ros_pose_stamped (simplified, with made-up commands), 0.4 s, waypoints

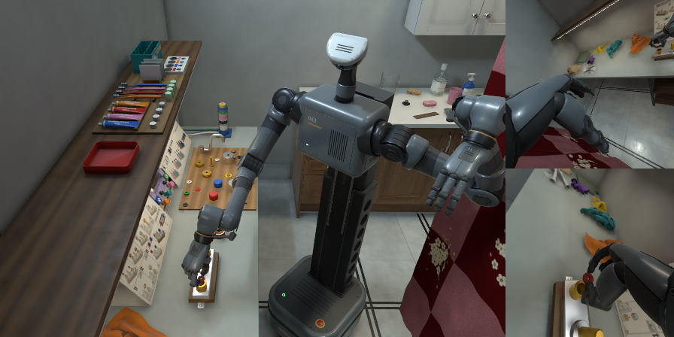R 677 -82 109, 0 1 -100, 98 22 0, 8, tips 18 29 107, 26 64 109, 6 44 65, -13 42 58. L 266 441 545, 0 0 -100, -100 0 0, 96, tips 17 13 122, 29 -106 123, 6 -107 125, -18 -107 121. Base. Camera 1124 594 1158, -58 -56 -60, -69 72 0
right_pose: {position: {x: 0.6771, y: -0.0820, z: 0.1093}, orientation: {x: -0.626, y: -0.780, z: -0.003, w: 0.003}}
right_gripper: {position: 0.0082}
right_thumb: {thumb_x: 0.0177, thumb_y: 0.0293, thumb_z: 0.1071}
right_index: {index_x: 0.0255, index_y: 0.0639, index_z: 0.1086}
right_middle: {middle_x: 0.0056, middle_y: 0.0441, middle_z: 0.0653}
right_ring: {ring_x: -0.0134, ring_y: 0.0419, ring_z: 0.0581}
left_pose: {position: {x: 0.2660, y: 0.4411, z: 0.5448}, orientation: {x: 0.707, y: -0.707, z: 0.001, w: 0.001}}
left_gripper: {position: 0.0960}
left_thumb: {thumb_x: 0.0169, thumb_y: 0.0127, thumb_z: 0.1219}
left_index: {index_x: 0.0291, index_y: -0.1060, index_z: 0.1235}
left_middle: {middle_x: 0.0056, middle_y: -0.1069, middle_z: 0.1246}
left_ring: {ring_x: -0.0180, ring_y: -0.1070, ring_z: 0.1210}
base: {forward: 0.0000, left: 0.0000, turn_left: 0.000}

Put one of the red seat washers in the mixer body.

right_pose: {position: {x: 0.6735, y: -0.0904, z: 0.1000}, orientation: {x: -0.626, y: -0.780, z: -0.003, w: 0.003}}
right_gripper: {position: 0.0000}
right_thumb: {thumb_x: 0.0177, thumb_y: 0.0321, thumb_z: 0.1059}
right_index: {index_x: 0.0256, index_y: 0.0616, index_z: 0.1080}
right_middle: {middle_x: 0.0056, middle_y: 0.0441, middle_z: 0.0652}
right_ring: {ring_x: -0.0132, ring_y: 0.0412, ring_z: 0.0582}
left_pose: {position: {x: 0.2658, y: 0.4411, z: 0.5449}, orientation: {x: 0.707, y: -0.707, z: 0.001, w: 0.001}}
